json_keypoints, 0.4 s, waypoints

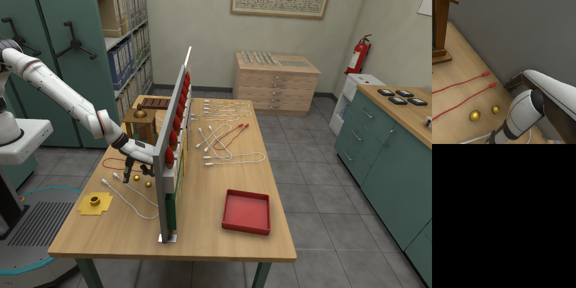R 772 -230 49, 0 -9 -100, 97 26 -2, 136, tips 21 -15 175, 34 148 177, 9 147 179, -14 57 94, -30 55 85. Base. Camera 994 -990 753, 5 82 -57, 100 -2 6
{"arm": {"points": [772.1, -218.5, 168.1, 696.7, -249.8, 50.5, 847.6, -209.4, 46.8], "thumb": [21.4, -15.4, 175.0], "index": [33.6, 147.6, 177.4], "middle": [9.2, 147.1, 178.8], "ring": [-13.7, 57.3, 94.0], "little": [-30.0, 55.0, 84.6]}, "base": [0.0, 0.0, 0.000]}

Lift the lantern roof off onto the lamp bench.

{"arm": {"points": [766.5, -193.5, 196.9, 703.7, -220.6, 79.0, 829.1, -189.0, 75.9], "thumb": [21.6, 5.3, 176.4], "index": [33.4, 131.8, 178.0], "middle": [9.2, 133.1, 177.6], "ring": [-13.8, 57.3, 94.1], "little": [-29.5, 55.1, 84.2]}, "base": [0.1, 0.1, 0.000]}
